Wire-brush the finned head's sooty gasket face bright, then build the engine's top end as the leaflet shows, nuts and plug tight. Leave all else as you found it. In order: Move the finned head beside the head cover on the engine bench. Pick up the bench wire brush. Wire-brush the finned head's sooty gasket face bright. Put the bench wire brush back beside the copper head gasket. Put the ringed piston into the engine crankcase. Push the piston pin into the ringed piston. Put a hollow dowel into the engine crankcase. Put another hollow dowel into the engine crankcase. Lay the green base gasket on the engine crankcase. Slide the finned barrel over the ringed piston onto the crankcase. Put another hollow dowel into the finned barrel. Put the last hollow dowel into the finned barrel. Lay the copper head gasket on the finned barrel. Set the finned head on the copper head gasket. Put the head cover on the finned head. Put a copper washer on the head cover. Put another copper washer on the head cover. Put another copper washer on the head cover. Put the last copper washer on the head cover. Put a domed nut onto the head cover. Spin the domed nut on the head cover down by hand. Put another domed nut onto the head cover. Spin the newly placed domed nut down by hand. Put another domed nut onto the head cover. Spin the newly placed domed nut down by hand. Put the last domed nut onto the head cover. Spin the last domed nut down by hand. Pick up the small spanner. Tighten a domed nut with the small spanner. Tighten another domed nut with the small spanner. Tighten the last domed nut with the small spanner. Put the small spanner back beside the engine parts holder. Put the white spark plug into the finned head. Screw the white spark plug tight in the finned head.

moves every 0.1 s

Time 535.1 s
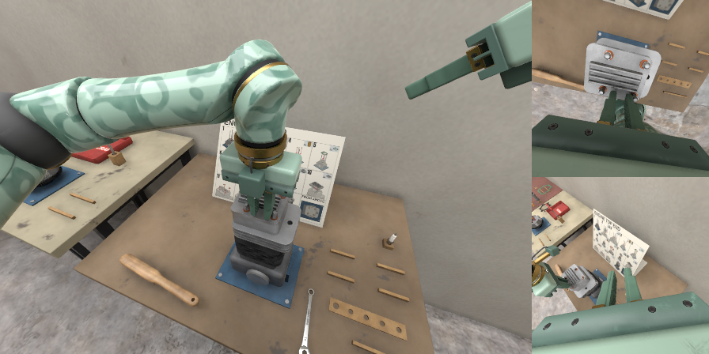C541 R555524331459571558581500558015e629519260 L497571308500600499594500466016e426526303 E500541

L497499493
L501499490
L505500500
L506500510
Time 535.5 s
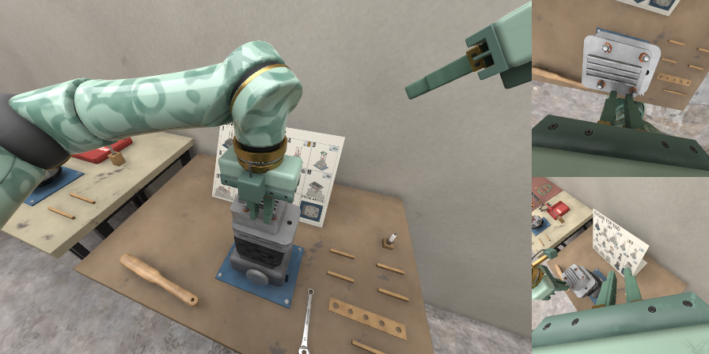C541 R555524331459571558581500558015e629519261 L497571306499600498594500466015e426527304 E500541

L500500510
L496500505
L499500495
L502499491
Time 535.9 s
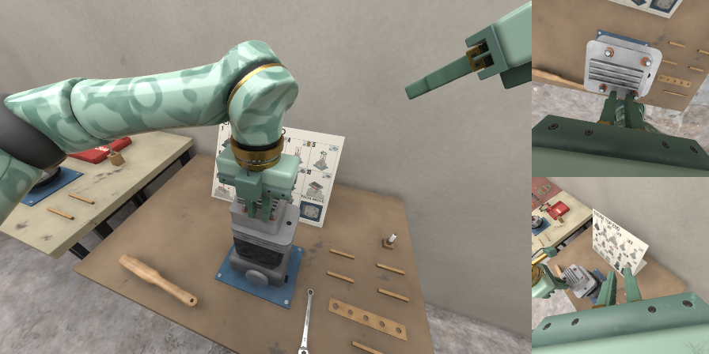C541 R555524331459571558581500558015e628519260 L496571306500600499594500466015e424526303 E500541

L504499499
L505499509
L501500509
L497500503
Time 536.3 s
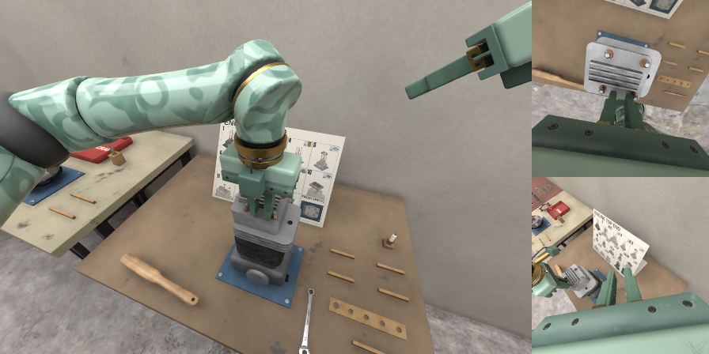C541 R555524331459571558581500558015e629519260 L497571308500600499594500466016e426526303 E500541

L498500494
L501499491
L504499500
L506500509
